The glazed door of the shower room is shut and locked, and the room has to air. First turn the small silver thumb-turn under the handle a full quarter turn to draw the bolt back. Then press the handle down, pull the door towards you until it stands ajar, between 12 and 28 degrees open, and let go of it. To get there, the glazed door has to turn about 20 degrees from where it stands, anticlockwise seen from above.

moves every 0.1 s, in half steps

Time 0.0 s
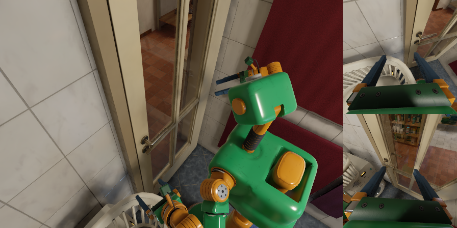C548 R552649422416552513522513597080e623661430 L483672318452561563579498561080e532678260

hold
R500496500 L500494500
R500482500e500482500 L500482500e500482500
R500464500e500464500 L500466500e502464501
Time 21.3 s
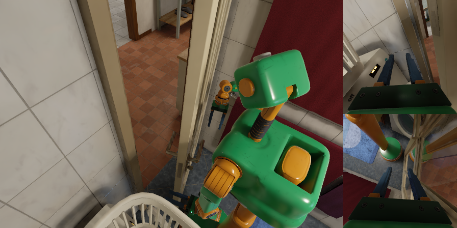C548 R562716416490594467405501532046e619656431 L500753340409511541542535584034e537700311

hold
hold
hold
hold
R502502496
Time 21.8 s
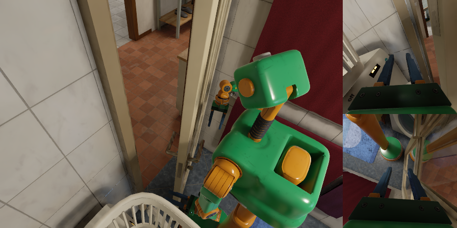C548 R562716416490594468405501532046e619656431 L500753340409511541542534584034e537700311

hold
hold
hold
hold
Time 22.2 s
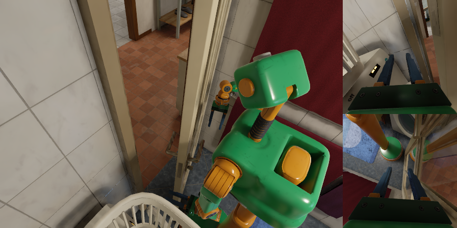C548 R563716416490594468405501532046e619656431 L500753340409511541542534584034e537700311

hold
hold
hold
hold
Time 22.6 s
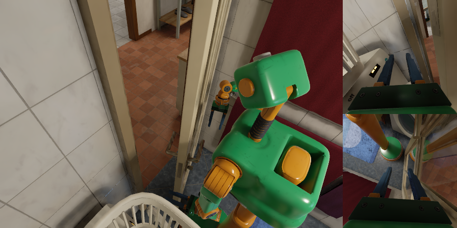C548 R563716416490594468405501532046e619656431 L500753340409511540542534584034e537700311

done
